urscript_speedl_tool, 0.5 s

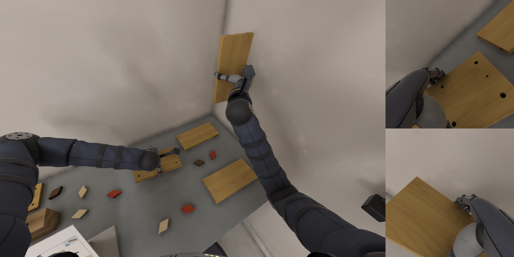R 142 235 516, -42 0 91, 91 0 42, 96, tips 14 -11 121, 21 119 116, 3 119 116, -13 118 115, -28 112 97. L -172 616 338, 1 100 -2, 38 -2 -92, 96, tips 15 14 121, 21 -116 118, 4 -115 120, -13 -116 115, -28 -107 101. Base. Head 0 47. Camera 674, 0 73 68, 100 0 0

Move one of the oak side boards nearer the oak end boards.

speedl(in_tool([0.000, 0.000, 0.000, 0.00, 0.00, 0.00]), a=5) # right
rq_move(0) # right
set_thumb([0.000, 0.000, 0.000]) # right
set_index([0.000, 0.000, 0.000]) # right
set_middle([0.000, 0.000, 0.000]) # right
set_ring([0.000, 0.000, 0.000]) # right
set_little([0.000, 0.000, 0.000]) # right
speedl(in_tool([0.049, 0.200, 0.027, 0.01, -0.02, 0.20]), a=5) # left
rq_move(0) # left
set_thumb([0.000, 0.000, 0.000]) # left
set_index([0.000, 0.000, 0.000]) # left
set_middle([0.000, 0.000, 0.000]) # left
set_ring([0.000, 0.000, 0.000]) # left
set_little([0.000, 0.000, 0.000]) # left
set_base([0.000, 0.000, 0.000])
set_head([0.00, 0.00])
